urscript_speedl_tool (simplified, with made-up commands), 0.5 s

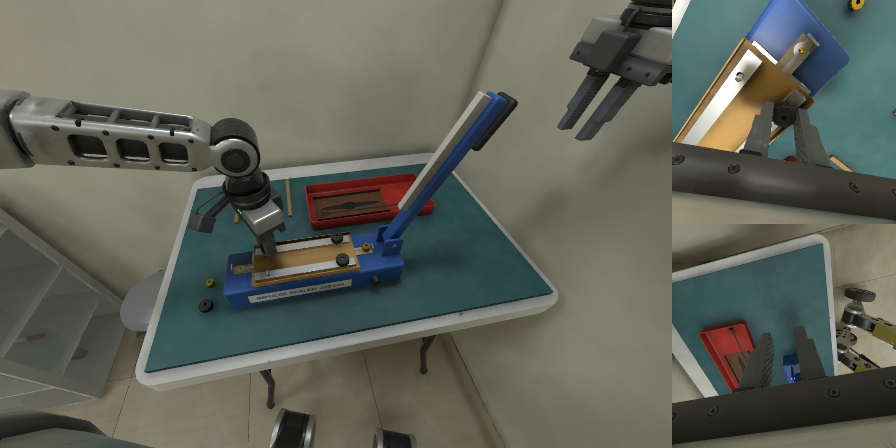R 358 173 361, 0 100 0, 19 0 -98, 24. L -136 386 306, 0 100 0, -64 0 77, 23. Base. Head 9 47. Camera 497, 0 73 68, 100 0 0

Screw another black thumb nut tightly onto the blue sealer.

right: speedl(in_tool([0.000, 0.000, 0.000, 0.00, 0.00, 0.00]), a=5)
right: rq_move(200)
left: speedl(in_tool([0.000, 0.000, 0.000, 0.00, 0.00, 0.01]), a=5)
left: rq_move(178)
set_base([0.000, 0.000, 0.000])
set_head([0.00, 0.00])
